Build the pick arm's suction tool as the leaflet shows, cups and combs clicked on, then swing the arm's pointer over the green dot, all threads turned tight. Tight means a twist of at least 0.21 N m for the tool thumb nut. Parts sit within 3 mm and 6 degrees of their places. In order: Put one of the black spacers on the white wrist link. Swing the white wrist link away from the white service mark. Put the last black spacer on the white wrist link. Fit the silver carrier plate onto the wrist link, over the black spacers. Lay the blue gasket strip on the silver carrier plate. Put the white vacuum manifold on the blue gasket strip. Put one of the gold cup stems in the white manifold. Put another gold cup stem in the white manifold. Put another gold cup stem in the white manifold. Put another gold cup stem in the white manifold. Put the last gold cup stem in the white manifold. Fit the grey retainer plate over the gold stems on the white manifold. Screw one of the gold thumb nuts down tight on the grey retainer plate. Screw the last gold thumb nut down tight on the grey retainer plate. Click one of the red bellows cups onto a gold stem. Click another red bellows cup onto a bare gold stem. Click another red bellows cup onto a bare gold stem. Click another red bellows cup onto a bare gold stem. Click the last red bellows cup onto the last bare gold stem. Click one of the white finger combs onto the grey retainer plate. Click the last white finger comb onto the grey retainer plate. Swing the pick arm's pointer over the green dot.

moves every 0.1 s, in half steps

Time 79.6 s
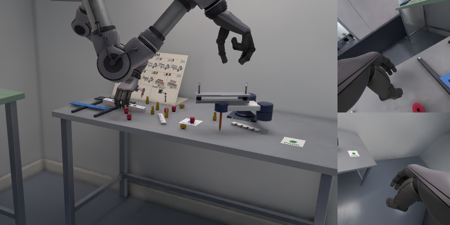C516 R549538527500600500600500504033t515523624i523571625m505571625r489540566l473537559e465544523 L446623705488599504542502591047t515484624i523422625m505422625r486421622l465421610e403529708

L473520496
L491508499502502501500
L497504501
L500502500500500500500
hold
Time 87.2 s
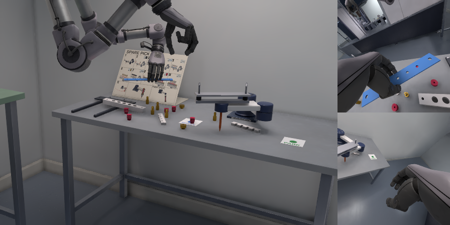C516 R511538562501600500600499505033t515523624i523571625m505571625r489540566l473537559e428545558 L481593722486599497494502600030t515475624i523430625m505430625r487430622l468434610e412541729

L596460477500484500500
L598458478501482498500
L598458478501482498500
L598460478500482500500
L598460478500482500500
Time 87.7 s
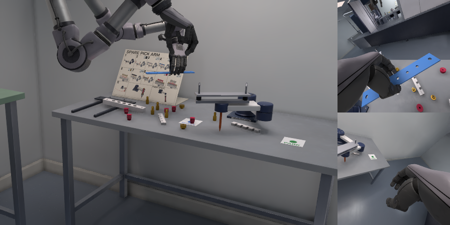C516 R511538562501600500600499505033t515523624i523571625m505571625r489540566l473537559e428545558 L510581716486599494476503597030t515475624i523430625m505430625r487430622l468434610e435536721

L596460477499482497500
L581466480499486497500
L561476487501490498500
L537484492501494498500
L519492495501496498500
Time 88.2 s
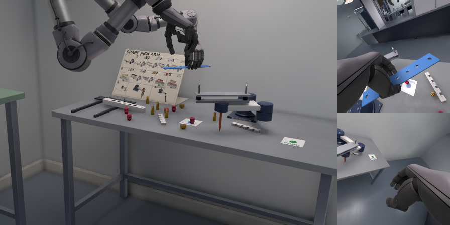C516 R511538562501600500600499505033t515523624i523571625m505571625r489540566l473537559e428545557 L527574712488599492466503594030t515475624i523430625m505430625r487430622l468434610e452525715

hold
hold
L500500500500500500500
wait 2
B501499499
B507497490
